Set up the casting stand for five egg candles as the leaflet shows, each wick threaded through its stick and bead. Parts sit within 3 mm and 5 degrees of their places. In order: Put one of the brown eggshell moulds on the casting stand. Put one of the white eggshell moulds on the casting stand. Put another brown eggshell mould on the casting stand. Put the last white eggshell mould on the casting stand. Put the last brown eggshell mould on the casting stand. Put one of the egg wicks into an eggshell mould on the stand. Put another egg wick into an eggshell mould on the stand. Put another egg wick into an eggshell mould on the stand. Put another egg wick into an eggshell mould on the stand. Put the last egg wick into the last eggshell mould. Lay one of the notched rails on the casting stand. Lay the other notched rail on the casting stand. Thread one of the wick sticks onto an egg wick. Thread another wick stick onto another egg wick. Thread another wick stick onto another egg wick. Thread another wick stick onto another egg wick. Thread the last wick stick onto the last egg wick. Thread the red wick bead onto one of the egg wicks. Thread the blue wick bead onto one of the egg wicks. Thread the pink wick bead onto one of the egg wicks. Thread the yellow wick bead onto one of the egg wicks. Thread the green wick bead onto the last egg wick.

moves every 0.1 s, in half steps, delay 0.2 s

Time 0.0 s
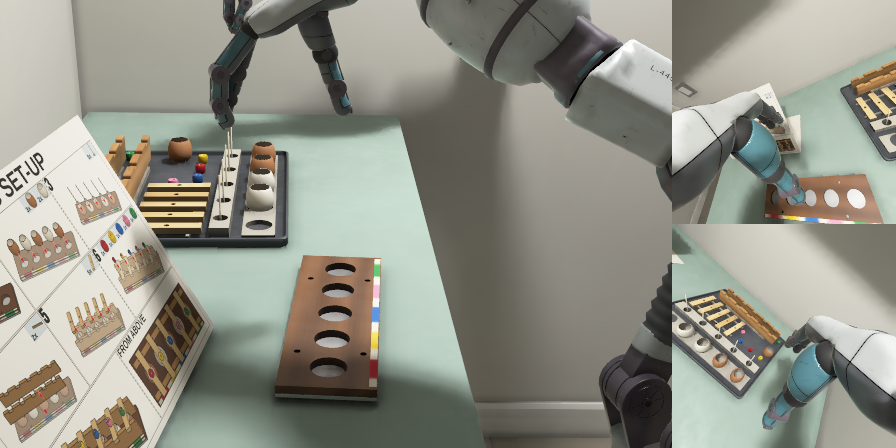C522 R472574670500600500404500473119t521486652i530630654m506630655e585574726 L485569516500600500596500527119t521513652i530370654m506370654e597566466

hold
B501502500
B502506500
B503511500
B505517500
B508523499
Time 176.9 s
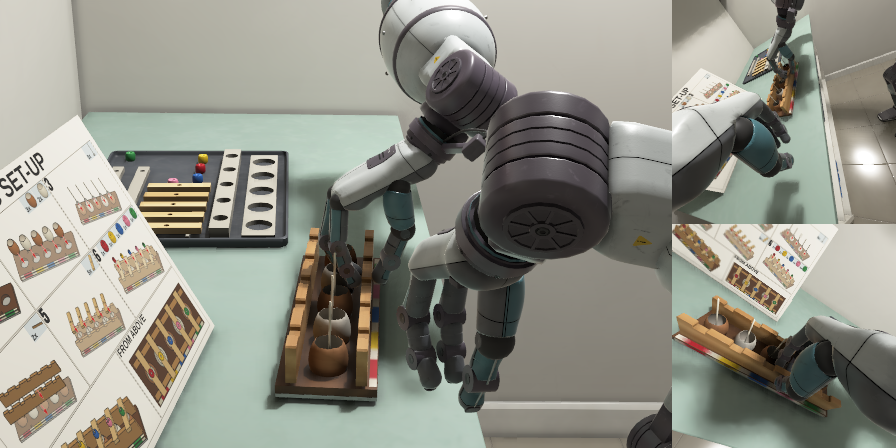C522 R511621512499600496400500504015t521539652i534575654m509575654e531546626 L527601418500600500541500409020t521462653i530422655m506422654e644562388

R500466500
R500452500i500501500
R498436502500498500500i500501500e490464506
R494428506502496500500t500498500i500502500m500502500e490454512
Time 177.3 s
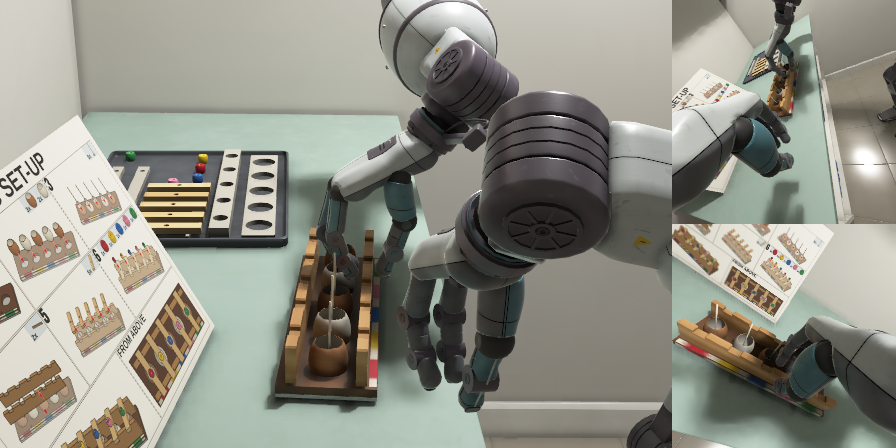C522 R511614512499600496400499505020t521537653i534578654m509579654e530544627 L527601418500600500541500409020t521462653i530422655m506422654e644562388

R486434512502492500500i500503500e495456522
R477446517500486498500e501460536
R467466527500478498500
R457482535500474500500
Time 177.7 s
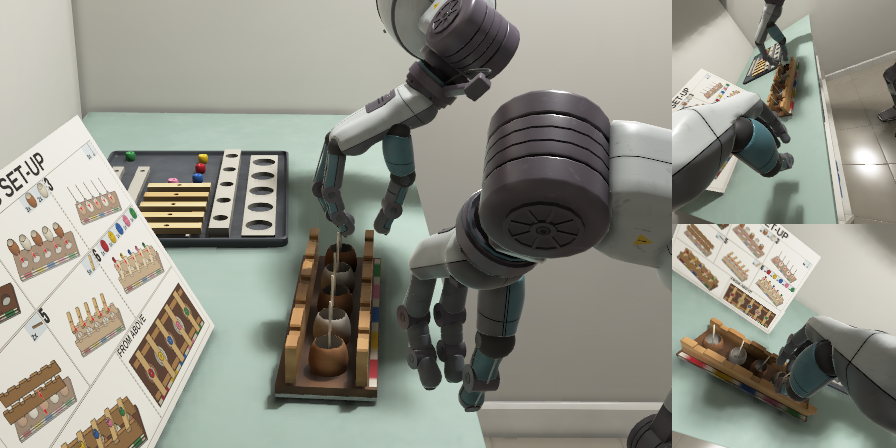C522 R508600514499600497400499499024t521536653i534580654m509580654e529534632 L527601418500600501541500409020t521462653i530422655m506422654e644562388

R449500540500468500500
R445512544500464500500
R445520546500464500500e528482567
R443520546500464502500e528480561
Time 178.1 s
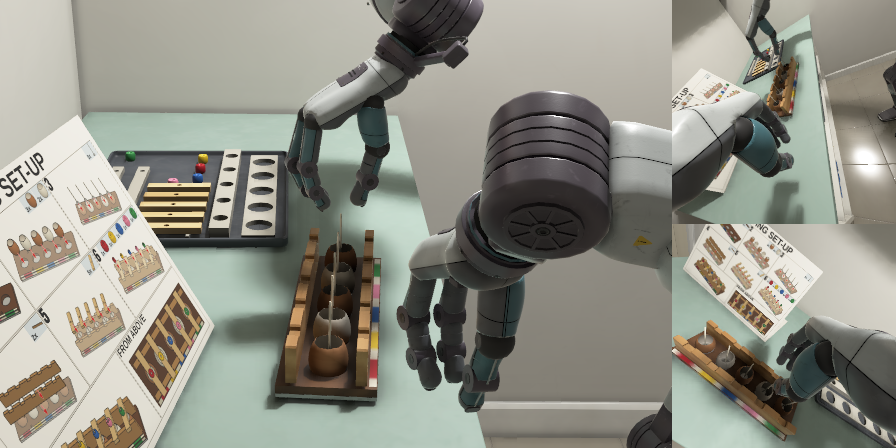C522 R499599521500600498402500479025t521535653i534581654m509580654e533530645 L527601418500600500541500409020t521462653i530422655m506422654e644562388

R443520546498462502500e528482555
R443520546498462500500
R443522548500462500500
R443522548500464500500
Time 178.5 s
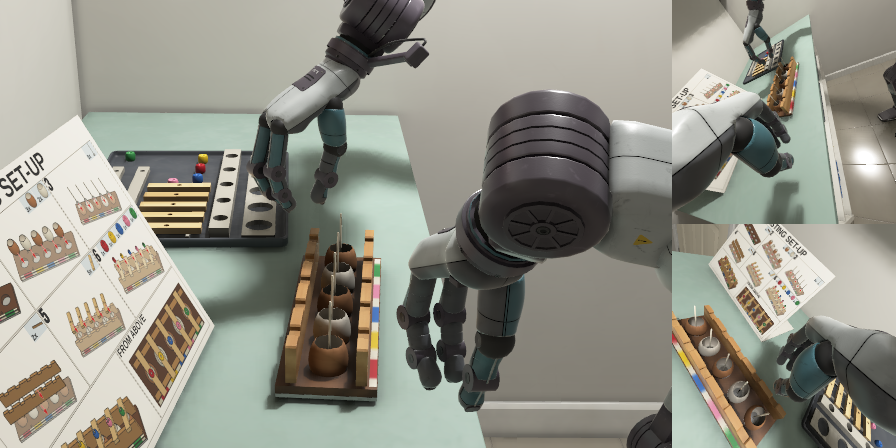C522 R487603531500600498412499452025t521535653i534581654m509580654e538526656 L527601418500600500541500409020t521462653i530422655m506422654e644562388

R443522546498464500500
R443520546498462500500
R443522546500462500500
R441522546500464500500
